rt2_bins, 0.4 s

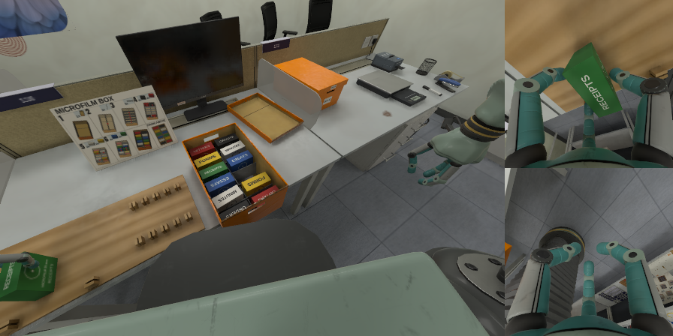R 291 -543 230, -2 1 -100, -86 -50 1, 28, tips 0 -22 147, 19 11 147, -19 11 147. L 257 608 99, 0 0 -100, 34 -94 0, 70, tips 0 43 146, 38 -22 146, -37 -21 146. Base. Head -10 52. Camera 96 -13 624, 60 -11 -79, -17 -98 0

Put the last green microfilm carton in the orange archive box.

0 128 128 128 128 128 128 204 128 128 128 128 128 128 128 128 128 128 128 128 128 128 128 150 128 127 129 124 130 128 128 128 129 128 128 128 128 128
